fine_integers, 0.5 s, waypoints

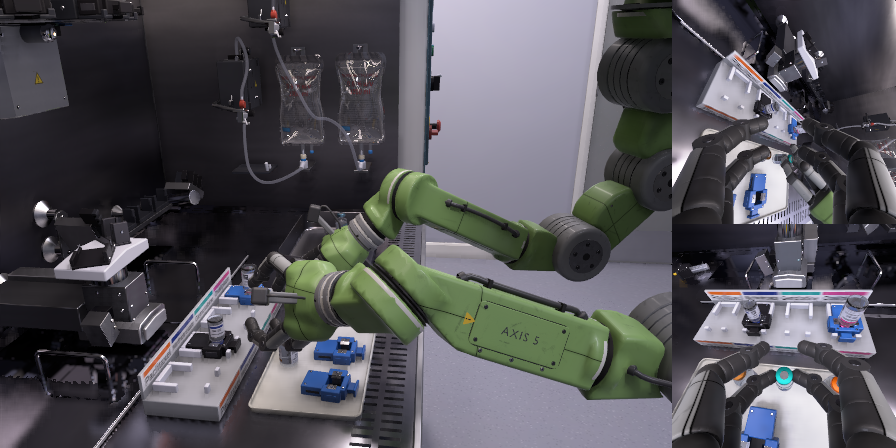R 633 -32 990, 75 16 -65, 14 -99 -7, 30, tips 18 -23 147, 18 23 147, -18 15 146, -18 -15 146. L 623 127 1061, 72 -57 -40, 3 -54 84, 36, tips 18 27 145, 18 -25 145, -18 -24 145, -18 24 145. Base. Camera 421 731 1401, 16 -93 -34, -99 -16 -3
63265,-3247,99012,-27365,-1500,-12580,2986,1842,-2274,14668,1842,2312,14682,-1842,1508,14581,-1842,-1526,14565,62283,12686,106062,20207,4964,8379,3607,1842,2678,14539,1842,-2528,14517,-1843,-2430,14531,-1842,2449,14542,0,0,0

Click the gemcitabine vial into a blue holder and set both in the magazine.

63348,-3334,103644,-23935,2148,-10478,2972,1842,-2254,14701,1842,2338,14690,-1842,-348,13796,-1842,329,13776,62272,11798,106112,18526,6046,7508,3987,1842,2778,14639,1842,-2828,14617,-1842,-2830,14631,-1842,2849,14642,-20,-4,0
